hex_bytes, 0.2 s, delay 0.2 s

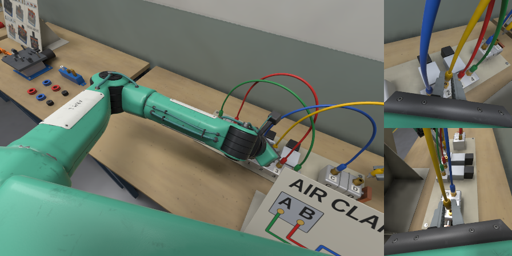R 526 478 200, -73 64 23, 30 -1 95, 15. L 258 501 294, 71 64 30, 38 1 -92, 15. Base. Camera 623, 0 80 60, 100 0 0

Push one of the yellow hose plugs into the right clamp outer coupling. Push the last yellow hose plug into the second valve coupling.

7BD80983D800800800FFF7BE7FF827800800800FFF800800800
